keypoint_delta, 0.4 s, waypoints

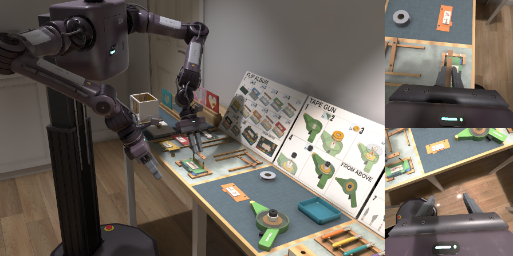R -113 627 1197, 49 86 11, 21 1 -98, 71. L 21 692 1482, 25 84 -47, -89 0 -46, 13. Camera 771, 0 38 93, 100 0 0

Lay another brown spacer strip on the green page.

R500500500 L491512499504501503496501498
